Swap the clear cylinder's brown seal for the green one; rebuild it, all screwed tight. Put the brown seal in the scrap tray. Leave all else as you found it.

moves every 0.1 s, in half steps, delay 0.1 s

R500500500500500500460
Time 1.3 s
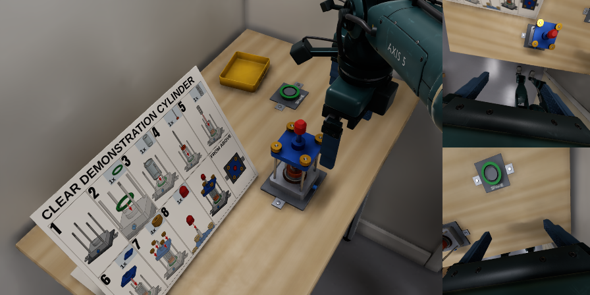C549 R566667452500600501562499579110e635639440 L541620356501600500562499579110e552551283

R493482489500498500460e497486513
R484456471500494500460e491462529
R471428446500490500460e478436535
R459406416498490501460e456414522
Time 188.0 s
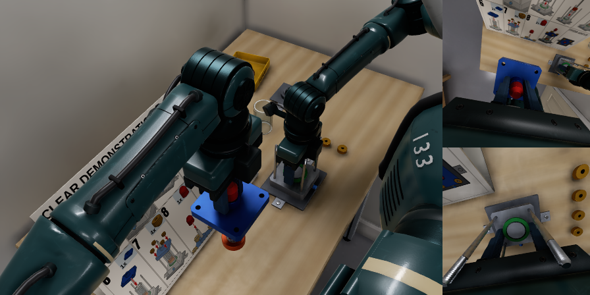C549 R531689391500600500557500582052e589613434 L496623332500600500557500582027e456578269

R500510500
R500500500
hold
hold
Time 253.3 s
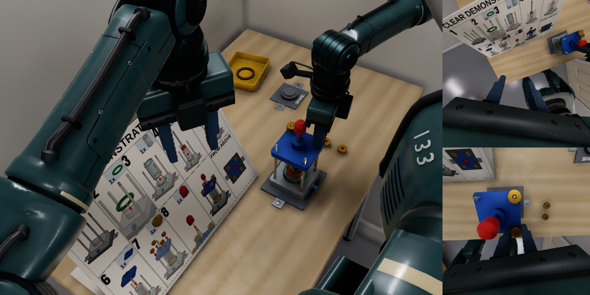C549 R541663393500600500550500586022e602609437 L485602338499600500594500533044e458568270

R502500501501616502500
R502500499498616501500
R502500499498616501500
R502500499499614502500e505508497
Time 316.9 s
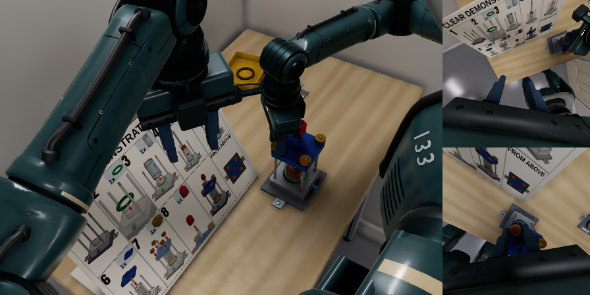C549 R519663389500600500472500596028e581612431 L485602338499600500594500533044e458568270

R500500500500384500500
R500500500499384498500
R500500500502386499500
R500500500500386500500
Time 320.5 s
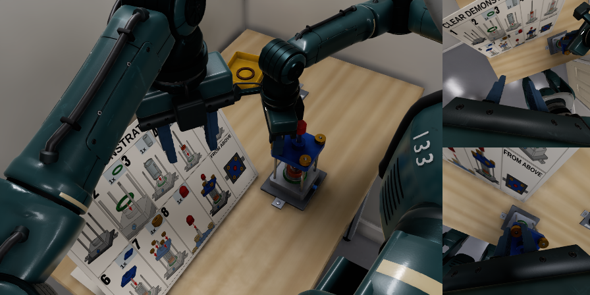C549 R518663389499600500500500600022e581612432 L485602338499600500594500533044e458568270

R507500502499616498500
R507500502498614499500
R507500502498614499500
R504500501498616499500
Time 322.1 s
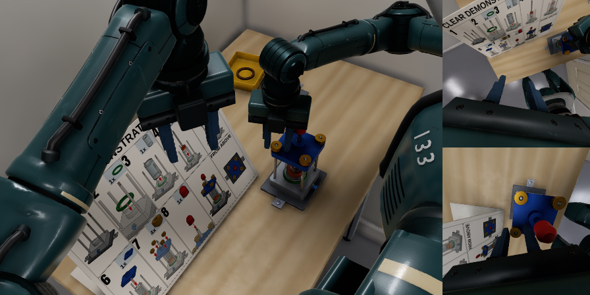C549 R519663389500600500599500487028e582621428 L485602338499600500594500533044e458568270

R498500501500386500500e499474511
R500500500500386500500
R500500500500384500500
R500500500500384500500
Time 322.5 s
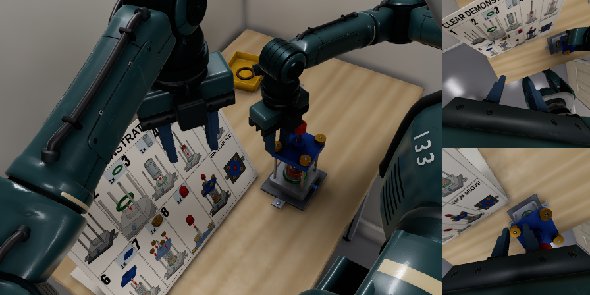C549 R519663389500600500573500568028e581616430 L485602338499600500594500533044e458568270

R500500500502386499500
R500500500502386499500e498478507
R500500500500384500500
R500500500500384500500
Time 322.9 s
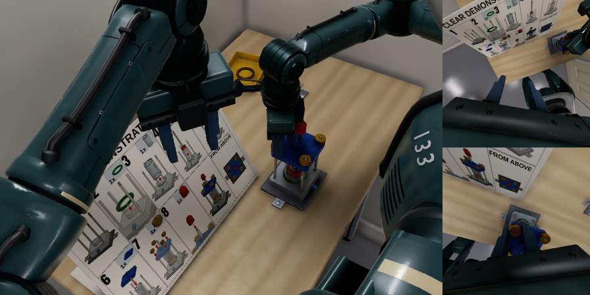C549 R519663389500600500483500598028e581611432 L485602338499600500594500533044e458568270

R500500500500386500500
R500500500500386500500
R500500500502386499500e497482503
R500500500502384499500
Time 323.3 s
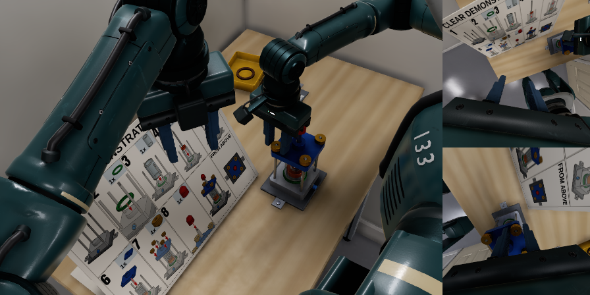C549 R519663389500600500419500559028e581610432 L485602338499600500594500533044e458568270

R499498498500384500500
R500498500500386500500
R500500500500386500500
R500502500500384500500e499480504
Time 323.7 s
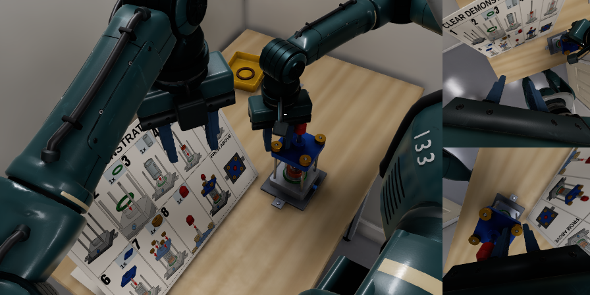C549 R519663389500600500403500475028e580606433 L485602338499600500594500533044e458568270

R500500500500384500500
R500498500500386500500
R500500500500386500500
R500500500501386502500
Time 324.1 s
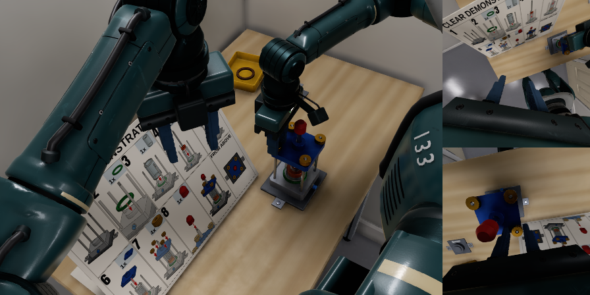C549 R519663389500600500458500409028e580603433 L485602338499600500594500533044e458568270

R500500500501384502500
R500500500502392499500e496484501
R500500500502434499500
R500500500500478500500
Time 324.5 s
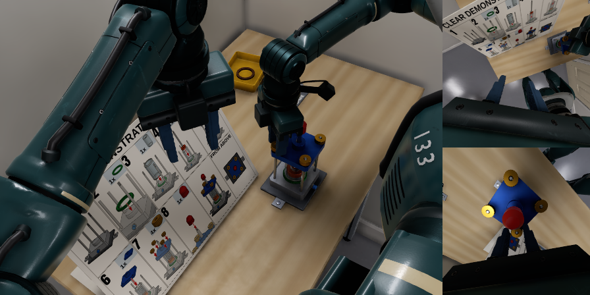C549 R519663389500600500536500407028e579601433 L485602338499600500594500533044e458568270

R500500500
hold
R500500500500508500472
R500500500500550500500
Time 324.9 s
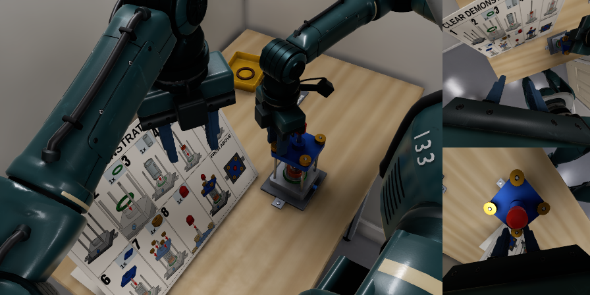C549 R519663389500600500539500408028e579600433 L485602338499600500594500533044e458568270

R500500500500594500500
R499500502500612500500
R499500502500614500500
R499500502500614500500
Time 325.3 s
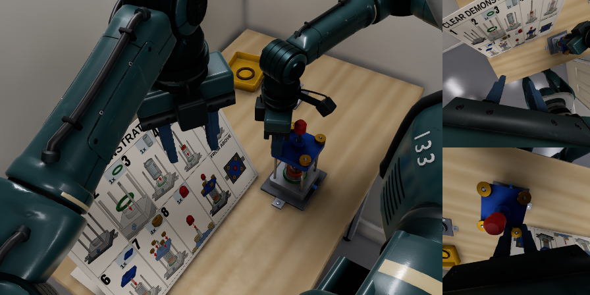C549 R519663389500600500472500404022e579602433 L485602338499600500594500533044e458568270

R499500504501616502500e504506501
R499500504501616502500
R500500506500616500500
R502500506498616501500
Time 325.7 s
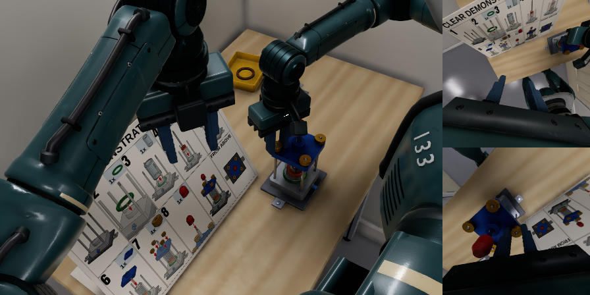C549 R519663389500600500408500460022e579605433 L485602338499600500594500533044e458568270

R502500506501616502500
R502500506502616499500
R503500505500616500500e504508499
R504500507500616500500
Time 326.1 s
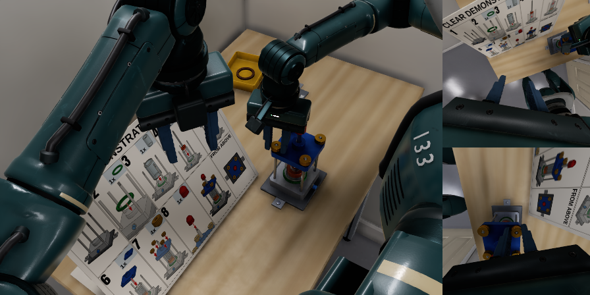C549 R518663388500600500411500546022e580608432 L485602338499600500594500533044e458568270

R506500507500614500500
R505500505501614498500
R505500505499616498500
R507500504499616498500
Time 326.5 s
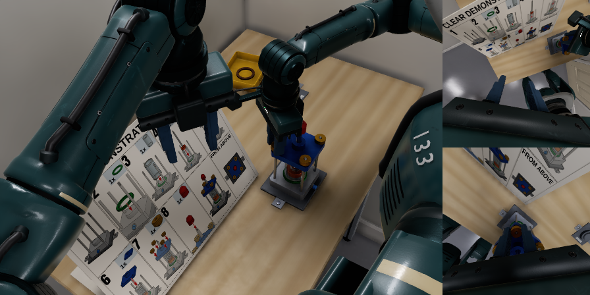C549 R518663389499600500478500598022e580611432 L485602338499600500594500533044e458568270

R507500504499616498500e503512497
R507500502498614499500
R507500502498614499500
R506500500498616499500
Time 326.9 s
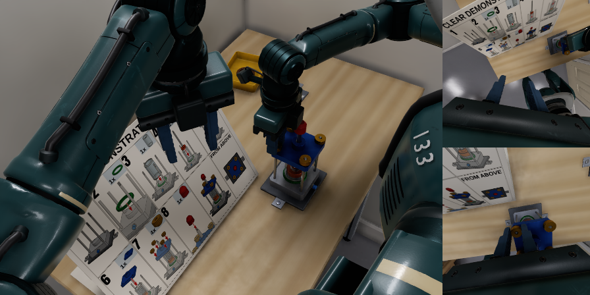C549 R518663389499600500561500579022e581615431 L485602338499600500594500533044e458568270

R506500500498616499500
R506500500498614499500e503516495
R504500501498614501500
R504500499498614501500
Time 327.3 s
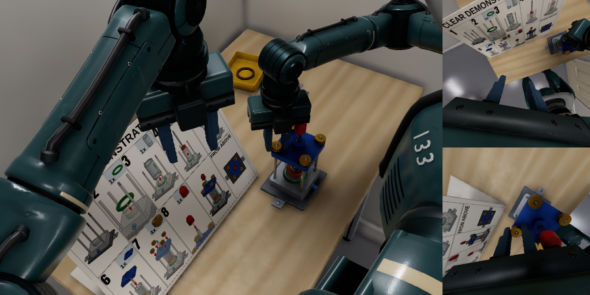C549 R519663389500600500600500503022e581619429 L485602338499600500594500533044e458568270

R504500499498608501500
R502500499500566500500
R502500499500522500500
hold
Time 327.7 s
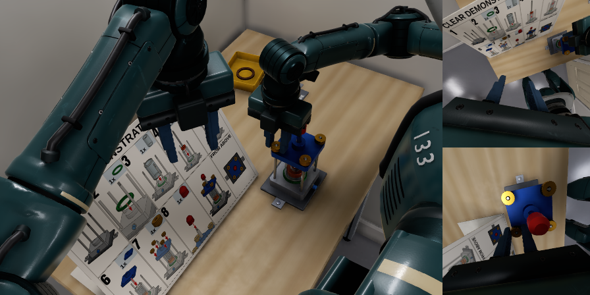C549 R519663389500600500582500443022e582624427 L485602338499600500594500533044e458568270

hold
R502500499500450500514e500484506
R502500499500402500506
R500500500500386500500
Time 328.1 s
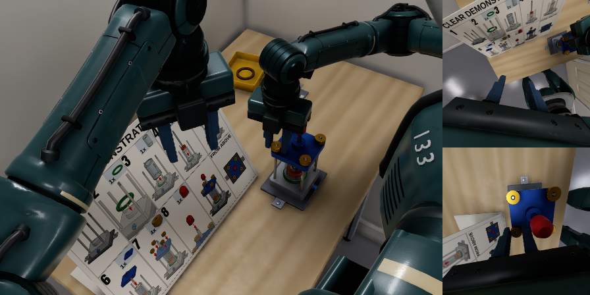C549 R519663389500600500594500466028e582622428 L485602338499600500594500533044e458568270

R500500500502384499500
R500500500502384499500
R500500500500386500500e498476509
R500500500500386500500
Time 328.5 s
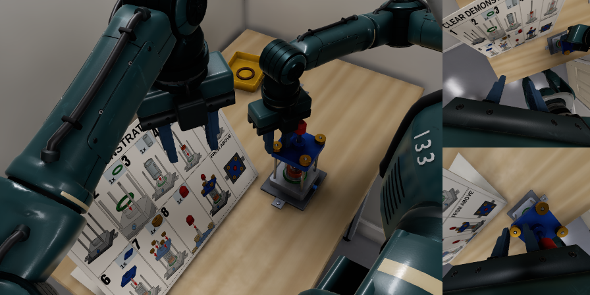C549 R519663389500600500586500551028e581618430 L485602338499600500594500533044e458568270

R500498500500384500500
R500500500500384500500
R500500500502386499500
R500500500502386499500
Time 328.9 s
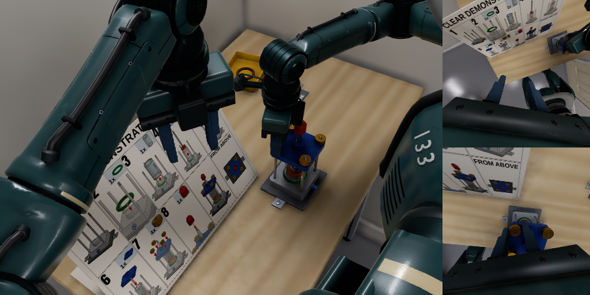C549 R519663389500600500505500600028e581613431 L485602338499600500594500533044e458568270

R500500500500386500500e497478505
R500500500500386500500
R498498501500384500500
R500500500502384499500
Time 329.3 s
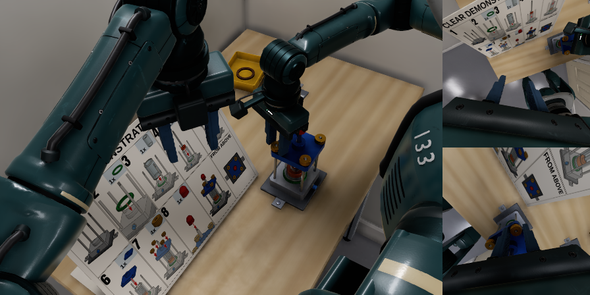C549 R519663389500600500434500575028e581610432 L485602338499600500594500533044e458568270

R500500500502386499500
R500500500500386500500
R498500501500384500500e499480504
R500500500502384499500
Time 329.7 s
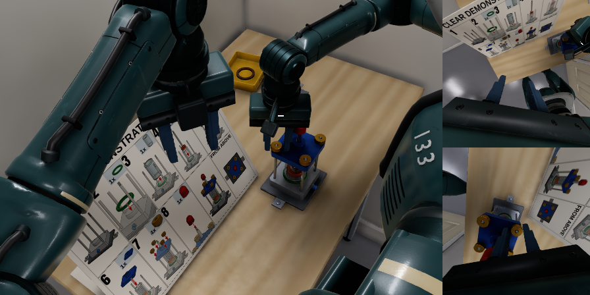C549 R519663389500600500400500497028e580607433 L485602338499600500594500533044e458568270

R500500500502386499500
R500500500500386500500
R500498500500386500500
R500500500500386500500
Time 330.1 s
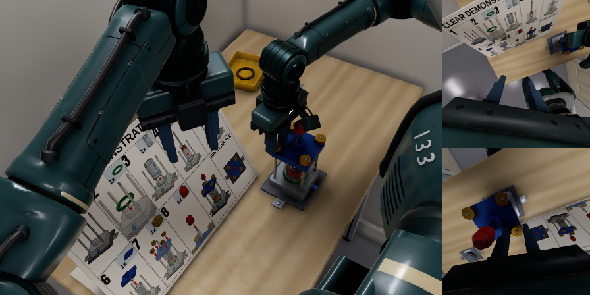C549 R519663389500600500448500415028e580603433 L485602338499600500594500533044e458568270

R500500500500384500500e499484502
R500500500500384500500
R500500500500394500500
R500500500500434500500
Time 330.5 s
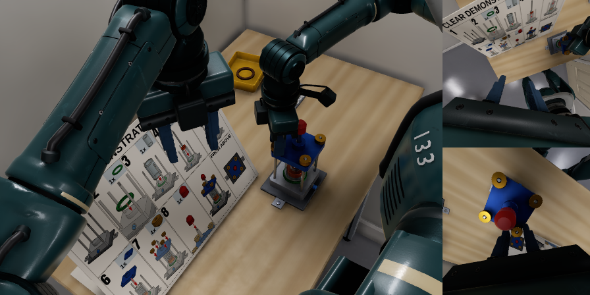C549 R519663389500600500522500402028e579601433 L485602338499600500594500533044e458568270

hold
R500500500500496500500
hold
hold
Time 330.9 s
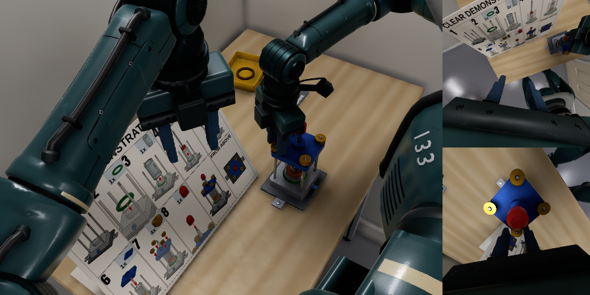C549 R519663389500600500541500409028e579600433 L485602338499600500594500533044e458568270

R500500500500550500472
R500500500500600500500
R500500500500614500500e502508499
R499500502500614500500
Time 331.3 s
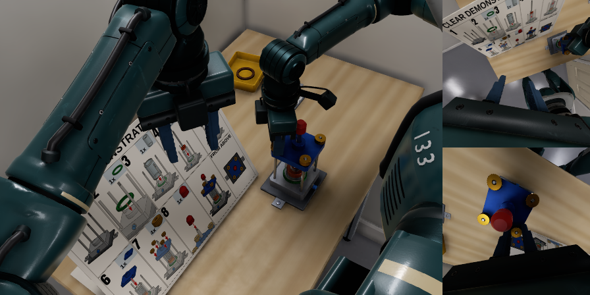C549 R519663389500600499494499400022e580602433 L485602338499600500594500533044e458568270

R499500502500616500500
R499500504500616500500
R501500504500616500500e502508499
R501500504500616500500
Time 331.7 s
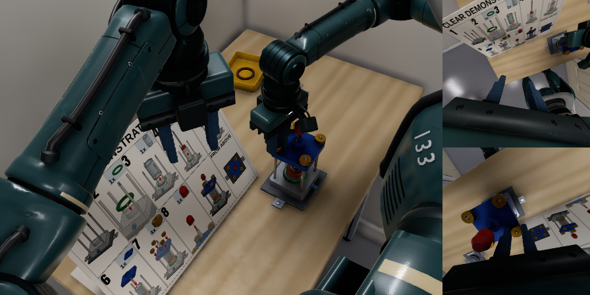C549 R519663389500600500419500441022e580604433 L485602338499600500594500533044e458568270

R502500506500614500500
R502500506500614500500
R502500506500616500500
R503500505500616500500
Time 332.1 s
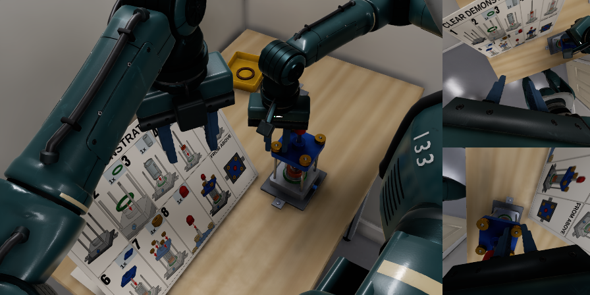C549 R518663389500600500406500535022e580608432 L485602338499600500594500533044e458568270

R503500505500616500500e504508499
R503500505500616500500
R505500505500616500500
R505500505499616498500
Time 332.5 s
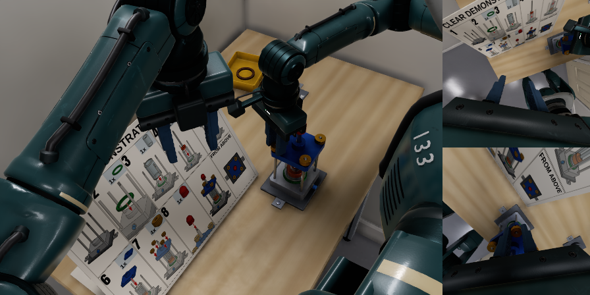C549 R518663389499600500458500591022e580610432 L485602338499600500594500533044e458568270

R505500505499614498500
R505500503499614498500
R507500502499616498500e503512497
R507500502498616499500
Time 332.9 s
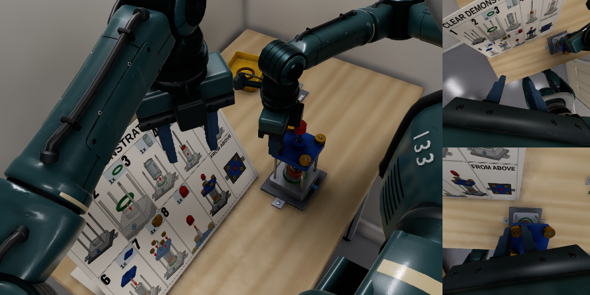C549 R518664389500600501543500590022e581614431 L485602338499600500594500533044e458568270

R507500502498616499500
R504500501498614501500
R504500501498614501500
R504500501498616501500e505518495
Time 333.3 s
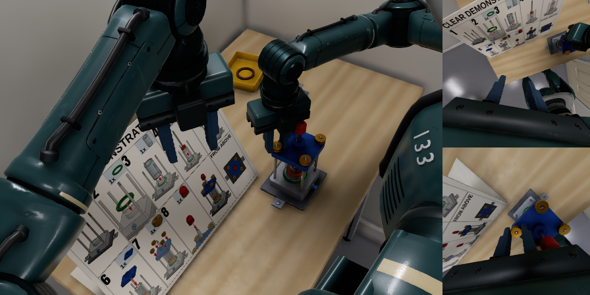C549 R519664389500600500599500514022e581619429 L485602338499600500594500533044e458568270

R504500501500616500500
R504500501500606500500
R502500501500566500500
hold
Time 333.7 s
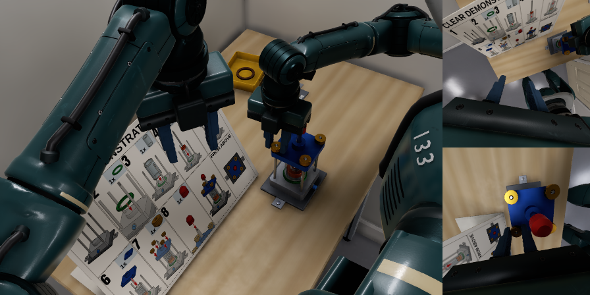C549 R519664389500600500585500447022e582622428 L485602338499600500594500533044e458568270

R502500501500504500500
hold
hold
R502500501500450500515
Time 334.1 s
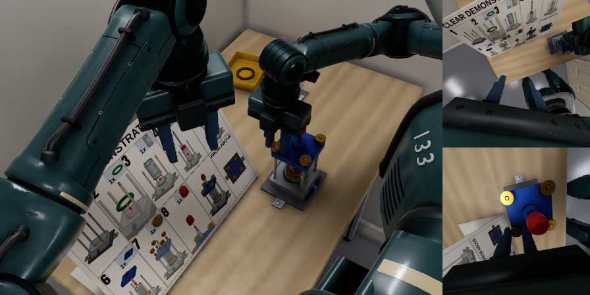C549 R519664389500600500582500443022e582623427 L485602338499600500594500533044e458568270

R502500501500400500506
R500500500500384500500e499474511
R500502500500386500500
R500500500500386500500
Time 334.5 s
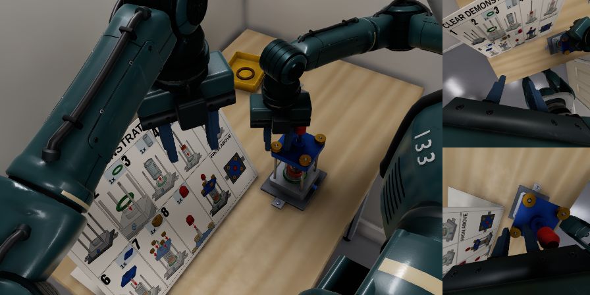C549 R519664389500600500598500520028e582619429 L485602338499600500594500533044e458568270

R500500500500386500500
R499500498502386499500e496478507
R500500500502386499500
R500500500500384500500
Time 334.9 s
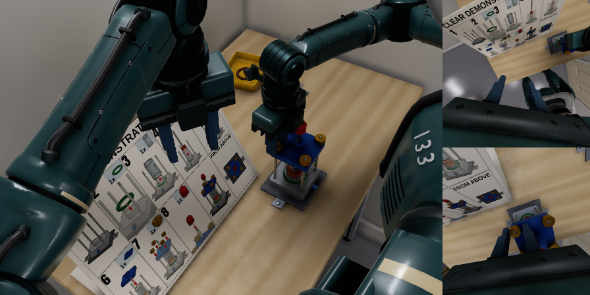C549 R519664389500600500548500588028e581614431 L485602338499600500594500533044e458568270

R500500500499384498500
R500500500502386499500
R500498500500386500500e497478505
R500498500500386500500
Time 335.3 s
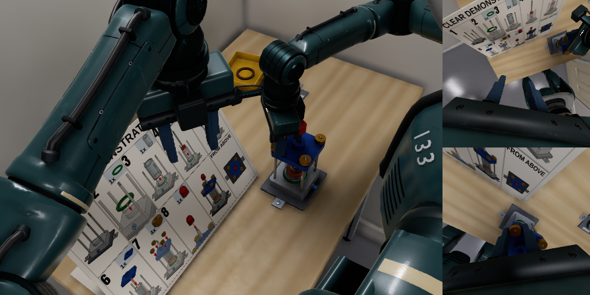C549 R519664389500600500462500593028e581611432 L485602338499600500594500533044e458568270

R500500500500386500500
R500500500502386499500
R500500500502386499500
R499500498500386500500
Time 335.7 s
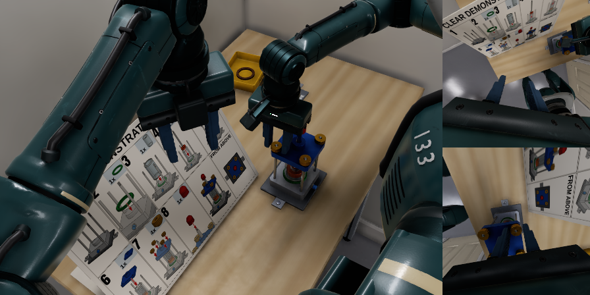C549 R519664389500600501405500531028e580608432 L485602338499600500594500533044e458568270

R498500501500386500500e499480504
R501500502500386500500
R500500500500392500500
R499500498500434500500
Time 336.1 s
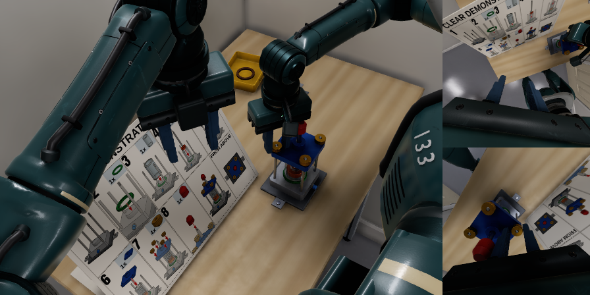C549 R519664389500600500410500457028e580605433 L485602338499600500594500533044e458568270

R500500500500478500500
hold
hold
R500500500500550500472
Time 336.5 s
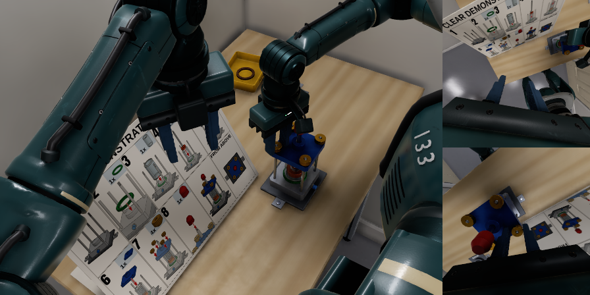C549 R519664389500600500420500440028e580604433 L485602338499600500594500533044e458568270

R500500500500600500500
R503500503500616500500
R503500503500618500500e502508499
R503500503500618500500
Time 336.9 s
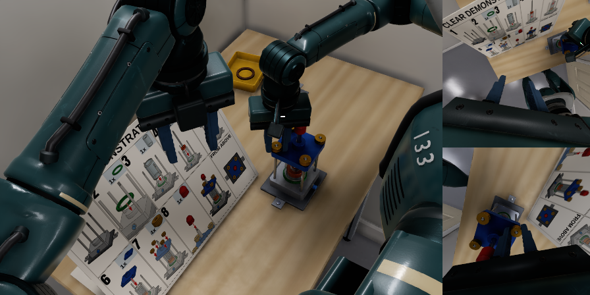C549 R519664389499600500400499506022e580607433 L485602338499600500594500533044e458568270

R503500503500618500500
R503500503499618498500
R503500503499616498500
R503500503499616498500
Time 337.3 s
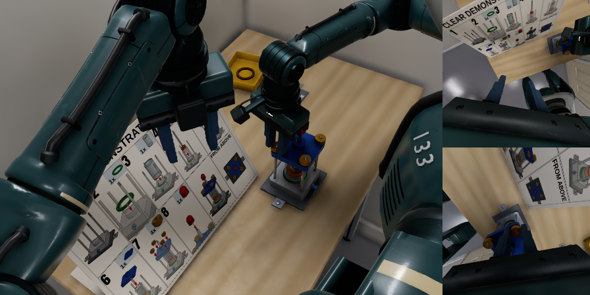C549 R519664389500600500442499581022e580610432 L485602338499600500594500533044e458568270

R503500503500618500500e501508498
R503500503498618501500
R503500503498618501500
R503500503498618499500
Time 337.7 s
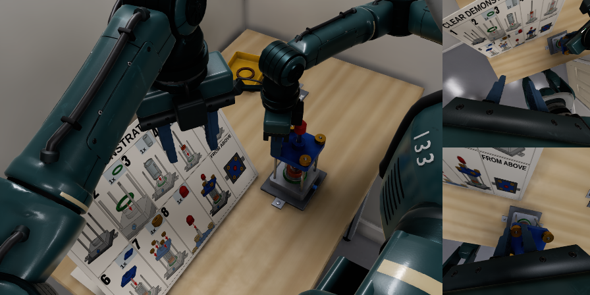C549 R519664389500600500527500596022e581612431 L485602338499600500594500533044e458568270

R503500503498618499500
R503500503500618500500
R503500503500618500500
R503500503500616500500e505518495
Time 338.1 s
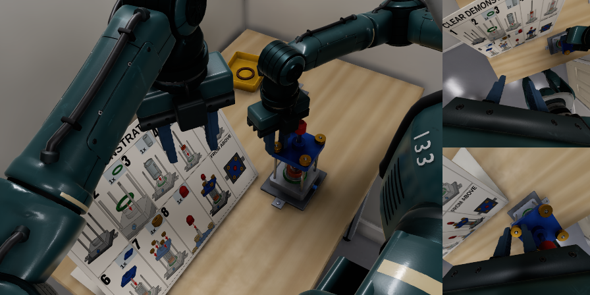C549 R519664389500600500596500529022e581619429 L485602338499600500594500533044e458568270

R503500503500616500500
R503500503500618500500
R503500503500610500500e505518495
R503500503500570500500
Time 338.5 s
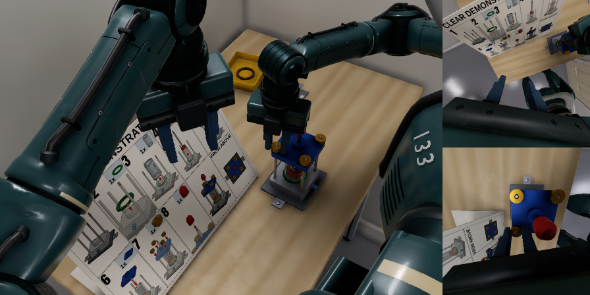C549 R519664389500600500589500455022e581622428 L485602338499600500594500533044e458568270

R502500501500526500500
hold
hold
R500498500500502500515
R500498500500502500507
